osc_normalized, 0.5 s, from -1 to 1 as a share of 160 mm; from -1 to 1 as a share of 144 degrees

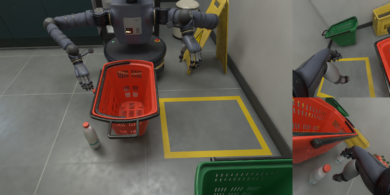R 505 -276 295, 18 9 -98, 86 47 20, 74, tips 15 5 125, 21 92 126, 4 95 125, -12 95 122, -28 95 106. L 586 286 490, 12 -13 -98, -89 -46 -5, 69, tips 15 -8 125, 21 -90 126, 4 -93 125, -12 -94 122, -28 -95 107. Camera 1301 72 1004, -69 1 -73, 3 100 -2

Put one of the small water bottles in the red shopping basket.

[-0.057, 0.019, -0.096, -0.009, 0.018, 0.009, -0.65, -0.004, -0.110, -0.004, 0.000, 0.050, -0.007, 0.000, 0.010, 0.000, 0.000, 0.000, 0.000, 0.003, -0.005, 0.006, 0.077, 0.083, -0.198, -0.022, -0.014, 0.062, -0.62, 0.000, 0.036, -0.007, 0.000, -0.018, -0.006, 0.000, -0.009, 0.000, 0.000, 0.000, 0.000, 0.000, 0.000, 0.000]
